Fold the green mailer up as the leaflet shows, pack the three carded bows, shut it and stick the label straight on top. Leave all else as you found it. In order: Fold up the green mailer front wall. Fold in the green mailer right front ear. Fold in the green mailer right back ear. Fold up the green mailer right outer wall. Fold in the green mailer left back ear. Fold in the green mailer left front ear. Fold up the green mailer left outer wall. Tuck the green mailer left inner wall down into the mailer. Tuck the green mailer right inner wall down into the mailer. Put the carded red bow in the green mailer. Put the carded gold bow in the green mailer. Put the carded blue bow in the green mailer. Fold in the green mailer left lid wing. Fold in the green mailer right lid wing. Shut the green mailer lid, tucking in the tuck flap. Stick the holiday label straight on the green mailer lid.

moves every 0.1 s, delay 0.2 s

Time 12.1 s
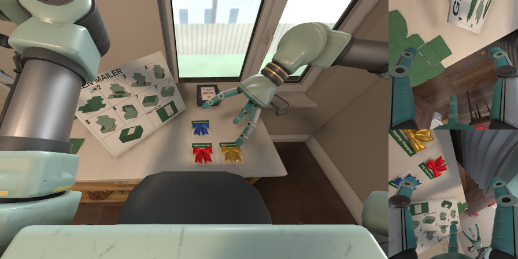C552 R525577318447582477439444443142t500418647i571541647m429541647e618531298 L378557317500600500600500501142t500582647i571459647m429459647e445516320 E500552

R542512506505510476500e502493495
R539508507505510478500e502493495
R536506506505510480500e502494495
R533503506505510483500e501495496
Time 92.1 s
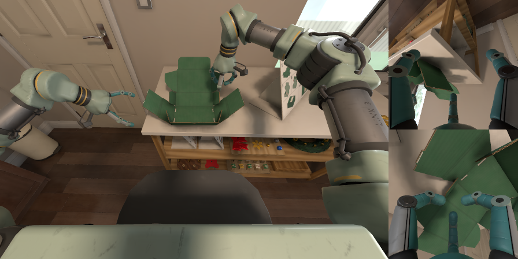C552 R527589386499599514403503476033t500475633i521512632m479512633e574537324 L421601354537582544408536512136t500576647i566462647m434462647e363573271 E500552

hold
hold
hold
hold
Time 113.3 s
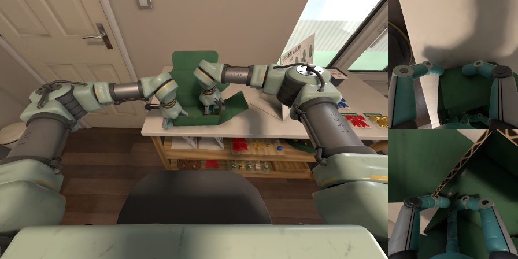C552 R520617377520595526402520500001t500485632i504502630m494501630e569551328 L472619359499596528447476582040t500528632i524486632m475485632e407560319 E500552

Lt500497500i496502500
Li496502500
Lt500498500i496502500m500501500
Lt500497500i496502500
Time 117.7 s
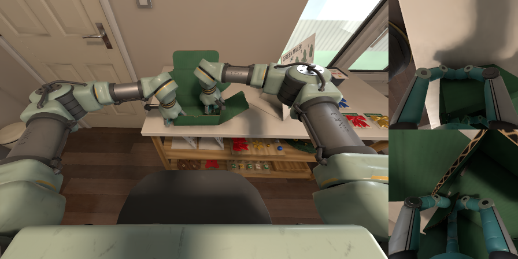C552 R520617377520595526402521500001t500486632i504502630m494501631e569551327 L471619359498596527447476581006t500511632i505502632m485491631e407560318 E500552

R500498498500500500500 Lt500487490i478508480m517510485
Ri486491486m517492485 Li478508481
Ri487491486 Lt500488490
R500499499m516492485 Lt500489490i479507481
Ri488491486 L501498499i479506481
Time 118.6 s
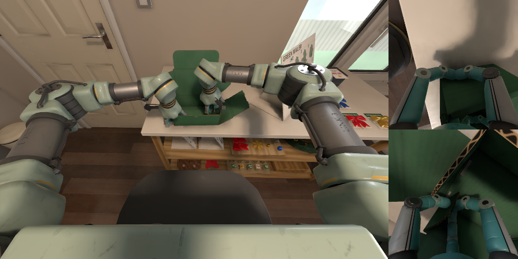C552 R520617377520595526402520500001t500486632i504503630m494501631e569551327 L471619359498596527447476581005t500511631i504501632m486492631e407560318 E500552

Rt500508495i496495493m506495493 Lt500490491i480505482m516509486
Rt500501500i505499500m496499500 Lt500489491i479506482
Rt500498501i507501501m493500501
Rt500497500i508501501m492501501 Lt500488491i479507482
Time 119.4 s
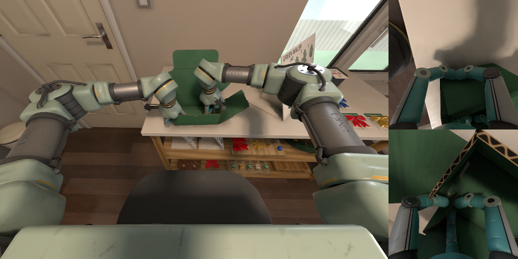C552 R520617377520595526402521500014t500482633i512504630m486502631e569551327 L472619359499596527447476581005t500511631i505502631m486492631e407560318 E500552

Rt500503500m498505502 Lt500487491i478508482m516509488
Rt500504499i499500499m503501499 Lm516509487
R500495498499500500500t500506498i495498498m506498497 Lt500486491i478509481
R499487497499499500500t500505498i495498497m507497496
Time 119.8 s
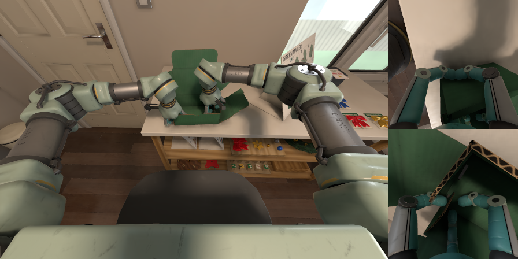C552 R520617377520595526402521500024t500480633i517509632m482509633e569551327 L472619359499596527447476581005t500510631i504501632m485492631e407560318 E500552

R498472496i495498498
R498452496499499501500m503498499 Lt500487490
R491441496498500506500t500498502i503502503m496502503
R478446495496499517500t500497503
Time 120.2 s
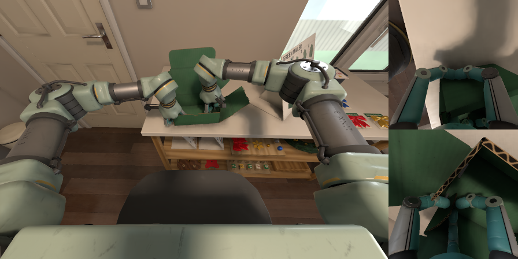C552 R520612376520595525402521499012t500485631i512506629m489506629e569549327 L472619359499596527447476581004t500510632i504501633m486491632e407560318 E500552

R464461494493498527500t500497502
R456476494492498533500t500499500 Lt500489492i481507485m512508490
R451486494491497536500 Lt500490494i482507487m511507492
R448490494491498537500 Lt500490493
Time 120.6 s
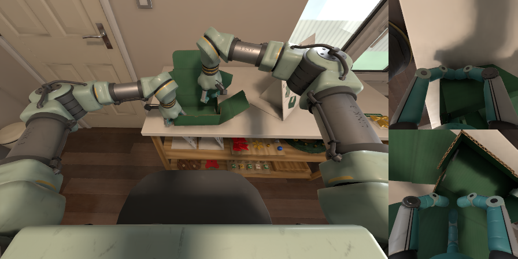C552 R512597375502598520400502497019t500482633i515508632m485508632e571541326 L472619359499596528447476581004t500510632i504501633m486491632e407560318 E500552

R443494495492498534500m500500501 Lm511507491
R435499499494498526500 Lt500491494i484506488m510506492
R432504503496499517500 Lt500494496i487504492m507504495
R435507505
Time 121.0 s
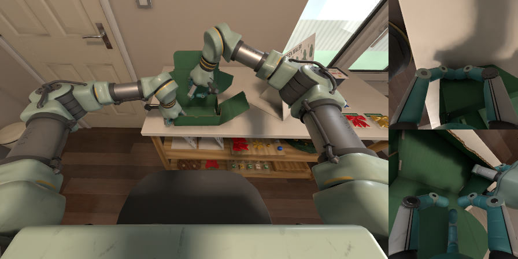C552 R493594373464593510407464497019t500482633i515508632m484509633e571552326 L472619359499596527447476581004t500510632i504501633m485491632e406560318 E500552

R449507504 Li487504491
R469504502 Lt500493495i486505490m508505494
Li487505491m507505495
Rm500501500 Li486505490m508505494
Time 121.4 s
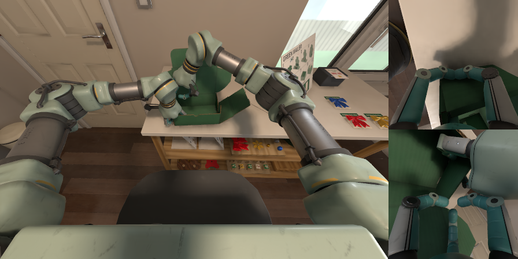C552 R474596374455589507411455497019t500482633i515508632m485508633e557557328 L472619359499596528447476581005t500510633i504500633m485491632e407560318 E500552

Li487505490
Li487505491m507505495
hold
hold
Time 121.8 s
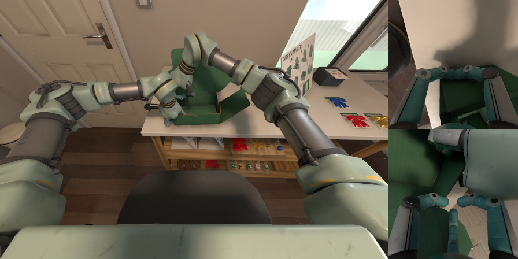C552 R472596375454589507411454497019t500482633i515508632m485509633e554558328 L472619359499596527447476581005t500510632i504500633m485491632e407560318 E500552

R500498500
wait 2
Rm499500499
hold
Rm498500500
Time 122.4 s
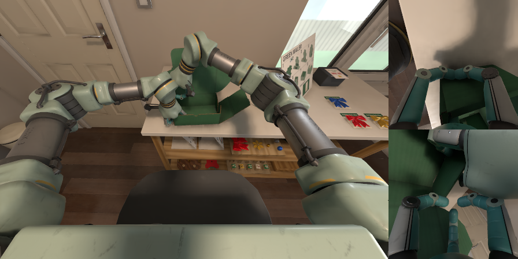C552 R472596375454589507411454497019t500482633i515508632m486509632e553558328 L472619359499596527447476581005t500510632i504500633m485491632e407560318 E500552

hold
R500499499t500503500i497499500m501499501
R497501500500499500500t500505500i496498500m503498501
R493504500500497500500t500505500i496498500m504498500
R491509500t500504500i496498500m504497500
R493512500t500504500i496498500m504497500
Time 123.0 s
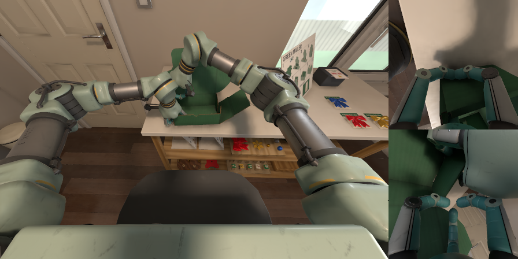C552 R471596375454589507411454497013t500486633i513507632m487508633e553558328 L472619359499596527447476581005t500510632i504500633m485491632e407560318 E500552

R497512500500499500500t500504500i496498500m504498500
R500510499t500505500i496497500m504498500
R501508499t500505500i496497500m504498500 Li486505490m508505494
R501507499t500505500i496497500m504497500 Lt500491494i484506488m510506492
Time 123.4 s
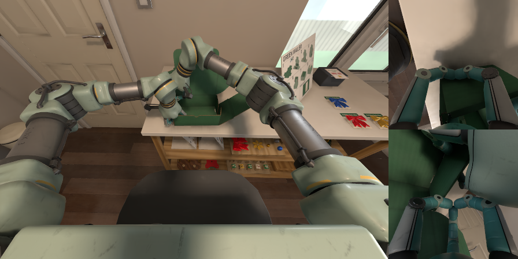C552 R469600375454589506411455494003t500491633i508505633m492505633e550559328 L472619359499596527447476581005t500510632i504500633m485491632e407560318 E500552

R501507499t500502498i496498497m504497497 L501499499t500490493i483507486m512507491
R501506499t500508494i488493490m511493490 Lt500488491i481508483m514508489
R501498499t500512490i482489483m518489483 Li480509482m515509488
Rt500514489i480488481m520487481
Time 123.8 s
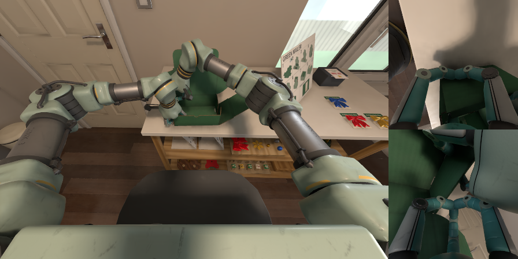C552 R469602376454589506411454494000t500494632i507505634m493505634e550560328 L472619359499596528447476581004t500510633i504501633m485491632e407560319 E500552

Li481508483
R500498499 Lt500489491i481507483
hold
R501500498t500512492i484490486m516490486 Lt500491493i484506486m512507491
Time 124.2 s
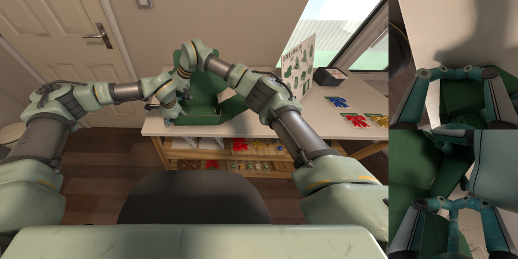C552 R469602376454589506411455494000t500495632i506504632m495504632e550560328 L472619359499596527447476581004t500510632i504501633m485491632e407560318 E500552

R501505498t500508495i488493491m511493491 L500499499t500494496i488503491m507504495
R501511499t500506496i490494493m509494493 L499500498i488504491
R502514499t500507495i489493492m510493492
R503517499t500508494i487492490m512492490
Rt500509493i486491488m514490488 Lt500492494i486506489m510505493
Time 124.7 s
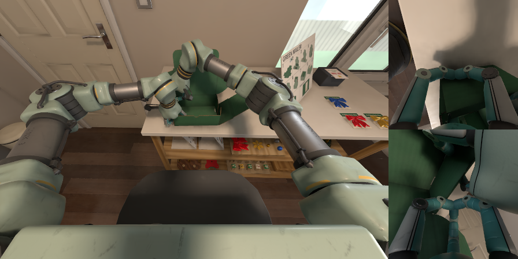C552 R469602376454589506411454494000t500495632i506504633m495505633e550561328 L471619359499596528447476581005t500510633i504500633m485491632e407561319 E500552

Rt500511491i483489485m516489485 Lt500490493i483507486m513507490
Rt500512490i482488483m518488483 Lt500488492i481508484m515508488
Rt500513490i481488483m518487483 Lt500487491i480509482m516509487
R500500500500500500500 L500499500t500487490i479510481m517510486
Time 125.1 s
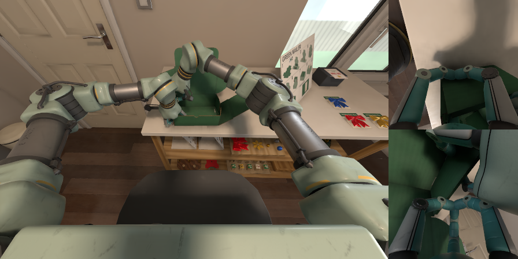C552 R469603376454589507411455494000t500496631i506505632m495505632e550561329 L471620359499596528447476581004t500510632i503500633m484491633e406561319 E500552

Rt500512490 Li480509481
Ri481487482 Lt500488490i480508481
Rm518487482 Lt500489490
Rt500512489i481489482m518488482 Li481507481
Rt500510490i483490484m516490484 Lt500491491i482506483m516509488
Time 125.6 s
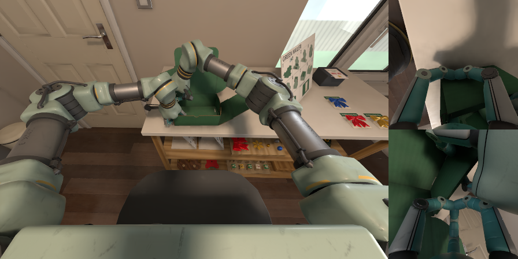C552 R469602376455589507411455494000t500496632i506505633m495505632e550560328 L471620359499596527447476581004t500510632i503500633m484491632e407561319 E500552

R501507499t500506494i488493490m511493490 L501499499t500495494i487503489m511506492
R502515499499500501500t500502497i493496495m506496495 Lt500499497i492499494m505503496
R502518499t500499500i498499499m501499499 L501499499t500502500i496496498m501500499
Rt500502498i493496495m506496495 Lt500502500
